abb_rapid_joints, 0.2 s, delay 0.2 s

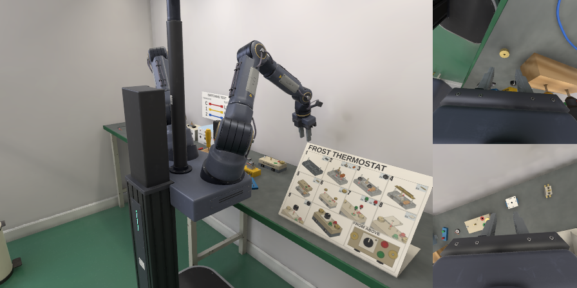R joints -45 54 -57 89 37 40 -5, 589 -137 213, 34 4 -94, -23 -96 -13, 37. L joints 59 26 -2 137 48 22 11, 236 305 73, 25 -43 -87, 87 49 0, 47. Torso joints 583. Base. Camera -572 -877 612, 60 73 -31, 77 -64 0
T_ROB_R: MoveAbsJ [-45.1,53.9,-57.2,89.0,37.4,40.0,-5.0], vmax, fine, tool0;
T_ROB_R: g_MoveTo 36.7;
T_ROB_L: MoveAbsJ [58.9,26.1,-1.6,136.7,47.6,22.3,11.1], vmax, fine, tool0;
T_ROB_L: g_MoveTo 46.7;
Set_torso [583.2];
Set_base [0.0,0.0,0.0];

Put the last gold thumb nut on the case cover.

T_ROB_L: MoveAbsJ [67.1,36.1,5.5,134.3,54.8,15.2,0.2], vmax, fine, tool0;
Set_base [0.0,-0.2,0.0];
